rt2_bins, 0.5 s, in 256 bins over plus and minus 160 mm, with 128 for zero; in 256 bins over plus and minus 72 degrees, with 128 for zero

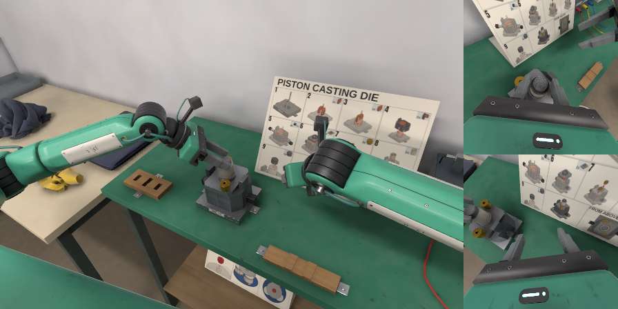R 605 -149 152, 62 30 -73, 43 -90 0, 70. L 621 52 156, 35 -66 -67, -88 -47 1, 44. Base. Camera 89 -202 622, 73 32 -61, 34 -94 -9

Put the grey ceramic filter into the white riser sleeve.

0 128 128 128 128 128 128 92 152 174 161 134 130 141 152 128 128 128
